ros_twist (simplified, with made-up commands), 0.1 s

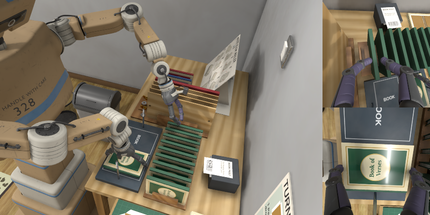R 405 45 41, -2 22 -98, 100 4 -1, 126, tips 0 -84 140, 0 85 139. L 569 242 157, 51 -22 -83, -9 -97 21, 20, tips 0 19 146, 0 -18 147. Base. Camera 680 -473 914, -19 69 -69, 94 32 6

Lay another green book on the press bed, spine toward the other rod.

right_twist: {linear: {x: -0.004, y: 0.003, z: -0.023}, angular: {x: 0.00, y: 0.00, z: 0.00}}
right_gripper: {position: 0.126}
right_thumb: {thumb_x: 0.000, thumb_y: 0.000, thumb_z: 0.000}
right_index: {index_x: 0.000, index_y: 0.000, index_z: 0.000}
left_twist: {linear: {x: 0.037, y: 0.004, z: -0.061}, angular: {x: 0.00, y: 0.00, z: 0.00}}
left_gripper: {position: 0.020}
left_thumb: {thumb_x: 0.000, thumb_y: 0.000, thumb_z: 0.000}
left_index: {index_x: 0.000, index_y: 0.000, index_z: 0.000}
cmd_vel: {linear: {x: 0.000, y: 0.000}, angular: {z: 0.00}}
